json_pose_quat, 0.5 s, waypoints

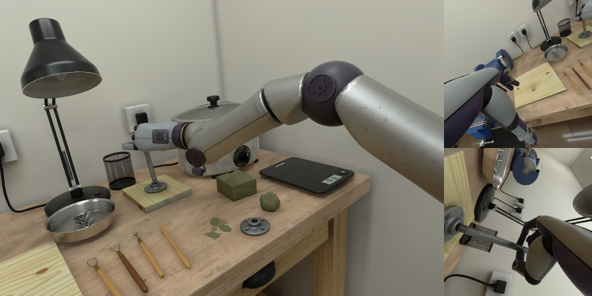R 837 -8 1034, 99 -4 -16, 7 98 21, 0, tips 16 42 112, 24 64 113, 5 32 78, -11 28 71. L 352 324 1143, 0 0 -100, -93 -37 0, 106, tips 17 12 136, 28 -115 137, 6 -116 138, -18 -116 134. Camera 58 182 1229, 83 -47 -30, -51 -85 -10
{"right": {"position": [0.837, -0.008, 1.034], "rotation": [0.645, 0.096, 0.756, 0.056], "gripper": 0.000, "thumb": [0.016, 0.042, 0.112], "index": [0.024, 0.064, 0.113], "middle": [0.005, 0.032, 0.078], "ring": [-0.011, 0.028, 0.071]}, "left": {"position": [0.352, 0.324, 1.143], "rotation": [0.002, 0.829, -0.559, 0.000], "gripper": 0.106, "thumb": [0.017, 0.012, 0.136], "index": [0.028, -0.115, 0.137], "middle": [0.006, -0.116, 0.138], "ring": [-0.018, -0.116, 0.134]}}

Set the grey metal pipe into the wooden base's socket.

{"right": {"position": [0.836, -0.007, 1.029], "thumb": [0.019, 0.056, 0.102], "index": [0.023, 0.055, 0.108], "middle": [0.005, 0.031, 0.080]}}
